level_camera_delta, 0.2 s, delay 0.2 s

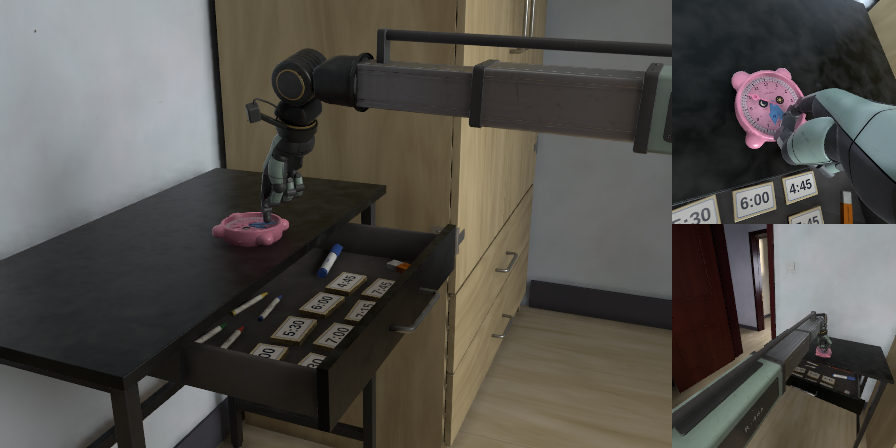R -87 369 1111, 13 95 -28, -41 31 86, 0, tips 33 78 95, 28 110 121, 6 40 64, -10 38 58. Camera 521, -1 33 94, 100 2 0

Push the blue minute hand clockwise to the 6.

R500503494498500499500t500500500i501499500m500500500r500500500
